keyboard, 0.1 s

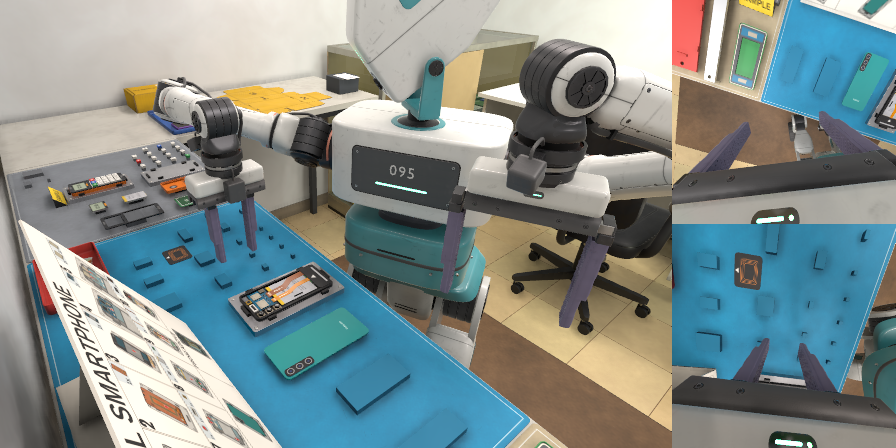R -192 467 675, 1 100 0, 79 -1 61, 54. L 208 342 395, 0 100 0, -90 0 43, 128. Base. Camera 514, 0 52 86, 100 0 0

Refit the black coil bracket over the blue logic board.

R> a21 w7
